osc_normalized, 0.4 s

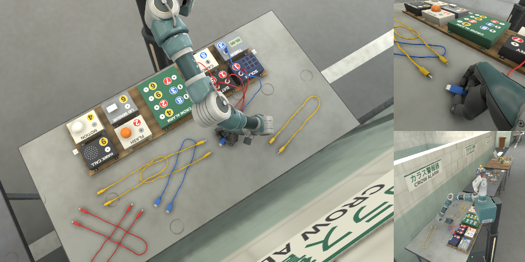R 398 -358 -15, -11 -50 -86, -97 23 0, 12, tips 18 28 106, 18 65 108, 6 44 74, -10 40 66, -22 39 60. Base. Camera 389 -635 1187, -9 22 -97, 91 40 0

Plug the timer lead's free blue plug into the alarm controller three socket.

[0.000, 0.000, 0.000, 0.000, 0.000, 0.000, 0.91, -0.005, 0.011, 0.000, -0.002, -0.038, -0.001, 0.000, 0.000, 0.000, 0.000, 0.000, 0.000, 0.000, 0.000, 0.000, 0.000, 0.000, 0.000]
